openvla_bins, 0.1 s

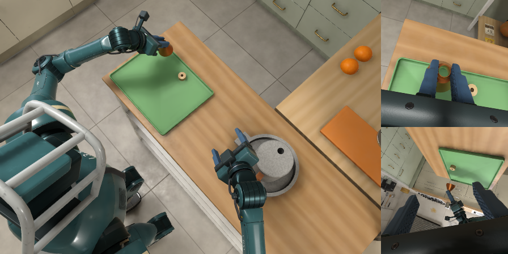R 107 47 881, -16 -54 82, -69 66 30, 84. L -101 -317 1119, 59 -18 79, 65 69 -32, 19. Base. Camera 1971, 1 -32 -95

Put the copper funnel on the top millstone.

122 117 131 131 138 129 195 134 135 116 119 136 122 0 128 128 128
